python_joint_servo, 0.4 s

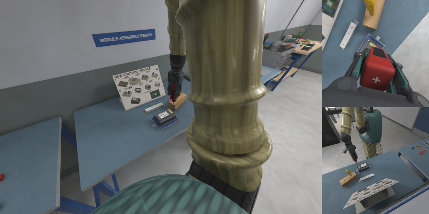R joints 160 1 -41 126 22 -38 25, 484 -522 1102, 3 -1 -100, -99 -15 -2, 42. Torso joints 658. Base. Head -43 42. Camera 111 -58 1513, 54 -51 -67, -68 -73 0
arm.servo_j([2.784, 0.017, -0.716, 2.198, 0.376, -0.667, 0.437])
arm.gripper.move(0.042)
torso.move(0.658)
base.move(0.000, 0.000, 0.000)
head.move(-0.751, 0.734)

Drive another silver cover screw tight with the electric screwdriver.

arm.servo_j([2.795, 0.024, -0.727, 2.253, 0.382, -0.618, 0.430])
arm.gripper.move(0.033)
head.move(-0.749, 0.734)
